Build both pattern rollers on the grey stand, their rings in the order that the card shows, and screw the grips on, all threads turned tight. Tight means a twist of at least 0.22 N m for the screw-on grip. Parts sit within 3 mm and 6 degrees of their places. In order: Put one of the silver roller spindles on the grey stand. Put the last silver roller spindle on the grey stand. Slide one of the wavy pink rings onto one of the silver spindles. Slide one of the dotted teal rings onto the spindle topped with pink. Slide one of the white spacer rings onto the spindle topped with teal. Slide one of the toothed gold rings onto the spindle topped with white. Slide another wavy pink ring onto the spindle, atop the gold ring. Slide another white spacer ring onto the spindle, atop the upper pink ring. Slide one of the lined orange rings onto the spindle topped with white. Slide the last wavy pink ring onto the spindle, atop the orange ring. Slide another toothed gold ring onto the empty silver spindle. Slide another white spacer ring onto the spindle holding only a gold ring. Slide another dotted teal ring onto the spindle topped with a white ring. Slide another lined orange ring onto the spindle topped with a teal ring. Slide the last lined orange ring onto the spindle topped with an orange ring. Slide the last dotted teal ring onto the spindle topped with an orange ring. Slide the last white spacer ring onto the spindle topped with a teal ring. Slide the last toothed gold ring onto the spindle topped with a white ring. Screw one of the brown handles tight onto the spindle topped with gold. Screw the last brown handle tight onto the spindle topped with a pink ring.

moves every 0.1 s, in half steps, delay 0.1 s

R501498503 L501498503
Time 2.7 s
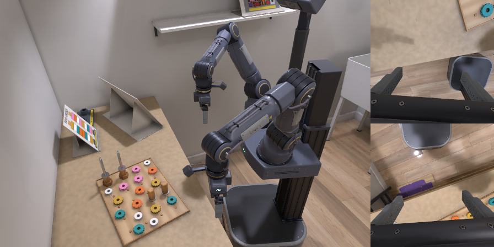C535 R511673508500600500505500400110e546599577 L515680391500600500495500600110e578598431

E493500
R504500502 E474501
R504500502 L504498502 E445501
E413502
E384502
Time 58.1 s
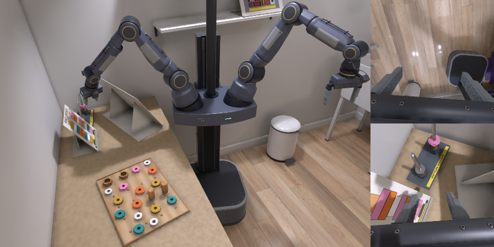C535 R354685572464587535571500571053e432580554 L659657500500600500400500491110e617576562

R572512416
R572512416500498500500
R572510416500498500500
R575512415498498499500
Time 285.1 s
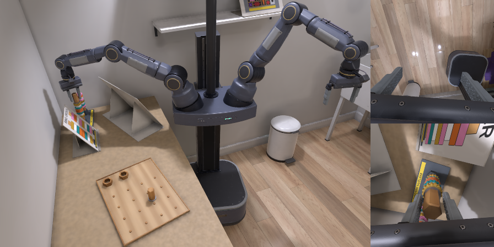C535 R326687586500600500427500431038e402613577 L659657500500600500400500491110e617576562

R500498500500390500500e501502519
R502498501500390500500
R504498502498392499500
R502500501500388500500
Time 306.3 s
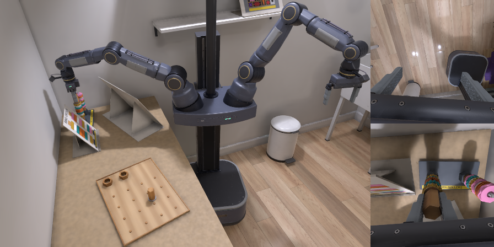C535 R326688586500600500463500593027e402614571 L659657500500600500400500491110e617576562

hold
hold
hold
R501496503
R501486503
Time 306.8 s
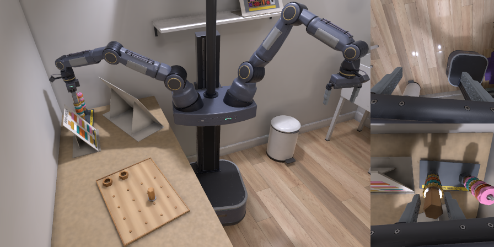C535 R326688586500600500460500591044e402614571 L659657500500600500400500491110e617576562

R502470501
R502444501
R503422499
R511404492
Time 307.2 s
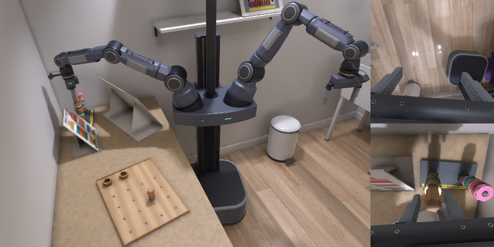C535 R326682586500600500460500591044e402612571 L659657500500600500400500491110e617576562

R522406480500498500497
R536426462500486500500
R548454448499474497500
R559484436499468497500e554428475
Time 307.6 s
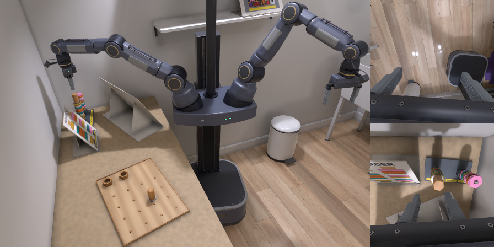C535 R330664582499600500456499590044e408603569 L659657500500600500400500491110e617576562

R566502427500466500500e561428476
R570514424500464500500
R571518422500466500500
R574520421500466500500
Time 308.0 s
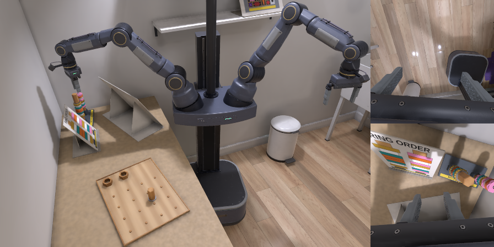C535 R343663567500600500435500576041e420588563 L659657500500600500400500491110e617576562

R575520420498466499500
R574520421499466497500
R571520422501466498500
R572522421500466500500
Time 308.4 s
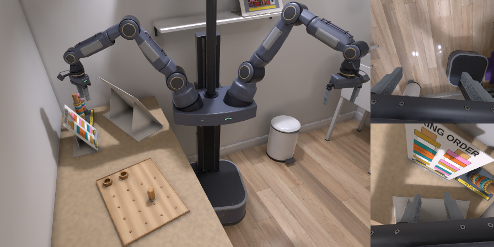C535 R358668550500600500419500558041e430580560 L659657500500600500400500491110e617576562

R573522419500466500500
R573520423498466499500
R571520422498466499500
R572520421500466500500
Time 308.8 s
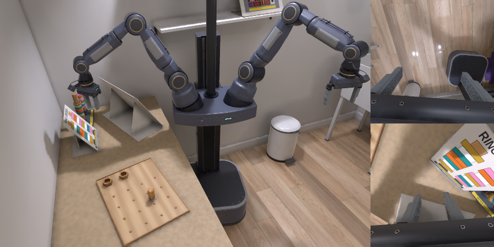C535 R373672533500600500407500536041e437576559 L659657500500600500400500491110e617576562

R571518418500466500500
R570518420498466499500
R569520421498466499500
R569520421500466500500
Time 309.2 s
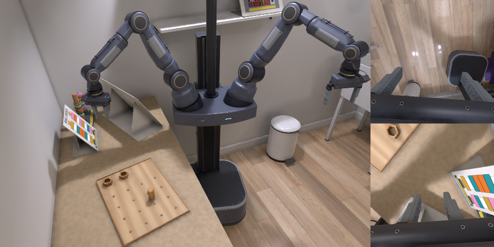C535 R388677516500600500401500512041e439575558 L659657500500600500400500491110e617576562

R569518417500466500500e481512481
R567516418498466499500
R566518419498466499500
R568518419500466500500
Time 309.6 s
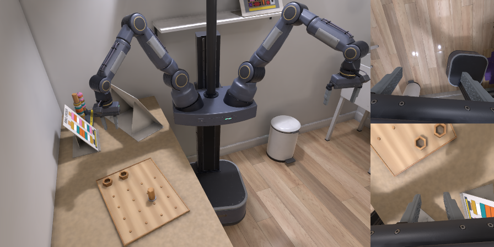C535 R403681499500600500401500487041e436577554 L659657500500600500400500491110e617576562

R567516418500466500500
R568516416498466499500
R567516418498466499500
R566516419500466500500
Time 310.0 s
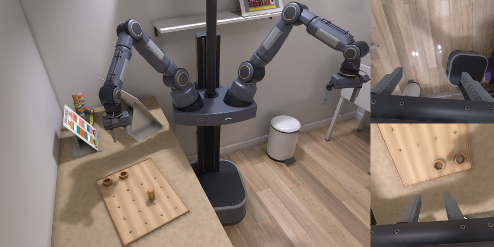C535 R417685480500600500407500462041e432582544 L659657500500600500400500491110e617576562

R567516418500466500500e489538435
R569518417500466500500e491544432
R567518418498466499500
R568518419498466499500
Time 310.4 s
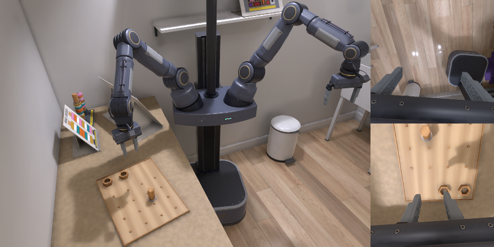C535 R431689463500600501419500441041e430590530 L659657500500600500400500491110e617576562

R566518419498466499500
R562516422498468499500
R554516433500472500500
R541512449499480502500
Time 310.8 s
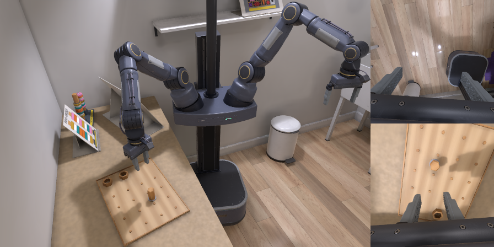C535 R445693446500600500436501423041e433599515 L659657500500600500400500491110e617576562

R525508470497488501500
R510502490498494499500
hold
hold
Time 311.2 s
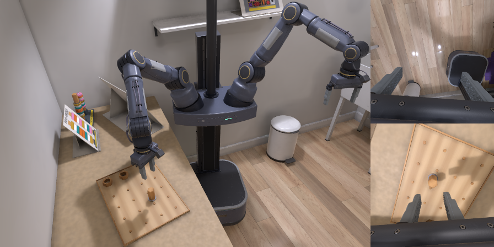C535 R451695438500600500445500417041e436604508 L659657500500600500400500491110e617576562

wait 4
R498498504
hold
hold
R501500503
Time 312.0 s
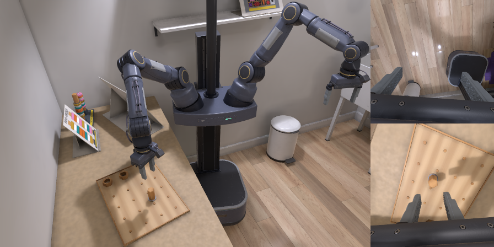C535 R451695438500600500445500416041e436604508 L659657500500600500400500491110e617576562

L499500502
R499508502e496516498 L499508502e501510498
R499524502e496532498 L499524502e501526498
R499542502e496544498 L499540502e501540498
R499550502e500548496 L501550503e502544496
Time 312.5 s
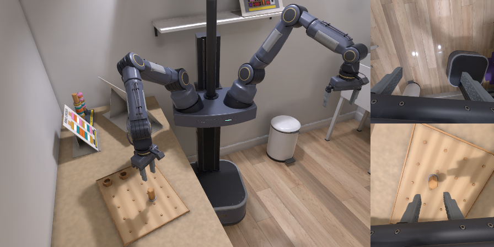C535 R451698438500600500445500416041e436607508 L659661500500600500400500491110e617578562

R499550502e500548496 L501550503e502544496
R501544503e501544498 L499544502e501544498
R501540503e501544498 L499542502e501544498
R499536502e500542500 L499538502e500544500
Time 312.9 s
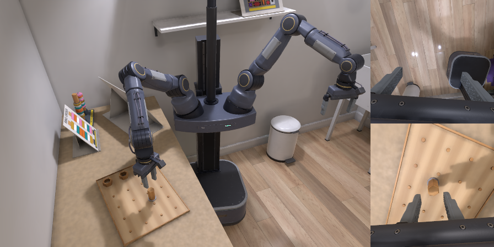C535 R451709438500600500445500416041e436616508 L659672500500600500400500491110e617587562

R499524502e501538503 L499526502e499540502
R499510502
R499500502
hold
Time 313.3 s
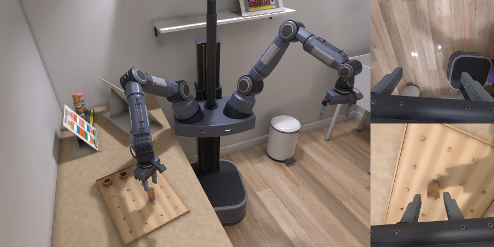C535 R451713438500600500445500416041e436623509 L659676500500600500400500491110e617595562

hold
hold
R496512503
R494528503
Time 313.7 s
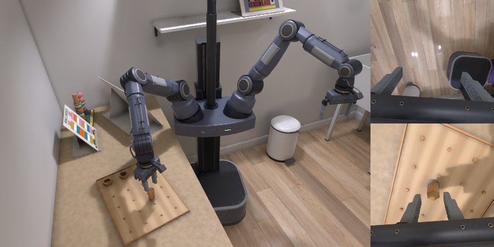C535 R451714438500600500445500416041e436623508 L659676500500600500400500491110e617594562

R494552503
R495566502499500502500
R499558502
R499538502500500500460
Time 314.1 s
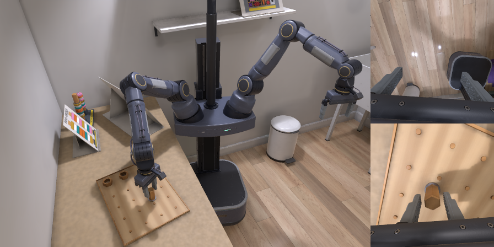C535 R450725438500600500445500416041e435627506 L659676500500600500400500491110e617595562

R499518502
R499508502
hold
hold
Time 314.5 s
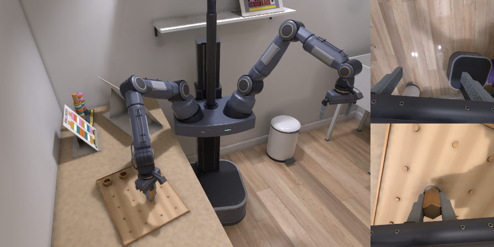C535 R450729438500600500445500417026e435630504 L659676500500600500400500491110e617594562

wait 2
R502486501
R501470503
R499452502e497482514
R494442506500504500500
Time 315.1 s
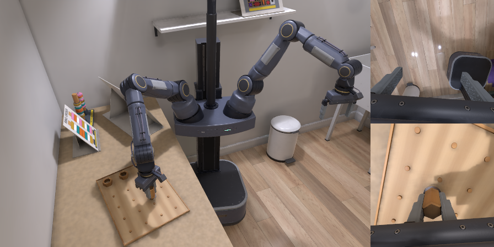C535 R450725438500600500445500416025e435629505 L659676500500600500400500491110e617595562

R482434522500508500500
R469428540500512500500
R455428560500516500500
R443438572500516500500
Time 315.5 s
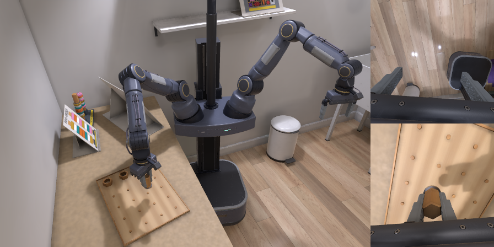C535 R446711444500600500440500420025e434620512 L659676500500600500400500491110e617595562

R437448580500516500500e481450578
R434456581500516500500
R433458582502514501500
R436460581503514499500
